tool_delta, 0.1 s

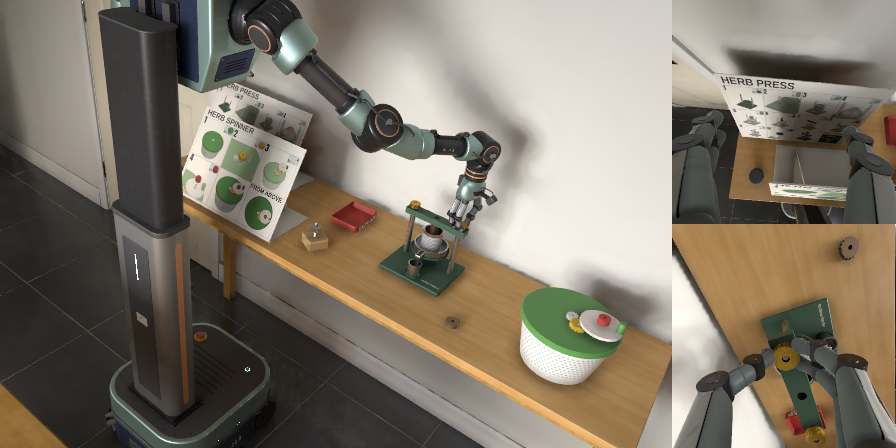R 443 891 1392, 0 100 1, -79 1 -61, 18, tips 0 -18 144, 12 16 145, -12 19 146. L -269 700 1923, 28 87 41, 82 0 -57, 126, tips 0 75 145, 12 -74 147, -12 -74 147. Base. Camera 1862, 6 55 83, 100 -10 0

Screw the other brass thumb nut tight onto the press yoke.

R500501500500500499485t500518492i500488495m500484494 L500500500 B500500500
